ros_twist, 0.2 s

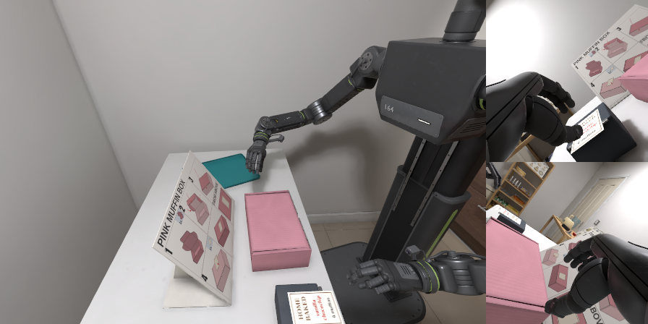R 508 -193 182, 23 44 -86, 48 72 50, 58, tips 12 4 105, 18 75 105, 3 75 105, -11 75 102, -23 76 91. L 410 255 135, 69 -19 -69, -67 19 -72, 26, tips 13 -20 104, 20 -59 105, 5 -59 105, -8 -34 56, -18 -33 50. Base. Camera 722 469 661, -19 -82 -54, -97 25 -4

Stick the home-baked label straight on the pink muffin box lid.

right_twist: {linear: {x: -0.002, y: 0.002, z: 0.006}, angular: {x: -0.01, y: -0.01, z: 0.01}}
right_gripper: {position: 0.058}
right_thumb: {thumb_x: 0.000, thumb_y: 0.000, thumb_z: 0.000}
right_index: {index_x: 0.000, index_y: 0.000, index_z: 0.000}
right_middle: {middle_x: 0.000, middle_y: 0.000, middle_z: 0.000}
right_ring: {ring_x: 0.000, ring_y: 0.000, ring_z: 0.000}
right_little: {little_x: 0.000, little_y: 0.000, little_z: 0.000}
left_twist: {linear: {x: -0.001, y: 0.027, z: 0.001}, angular: {x: -0.02, y: -0.02, z: 0.03}}
left_gripper: {position: 0.026}
left_thumb: {thumb_x: 0.000, thumb_y: 0.000, thumb_z: 0.000}
left_index: {index_x: 0.000, index_y: 0.000, index_z: 0.000}
left_middle: {middle_x: 0.000, middle_y: 0.000, middle_z: 0.000}
left_ring: {ring_x: 0.000, ring_y: 0.000, ring_z: 0.000}
left_little: {little_x: 0.000, little_y: 0.000, little_z: 0.000}
cmd_vel: {linear: {x: 0.000, y: 0.000}, angular: {z: 0.00}}
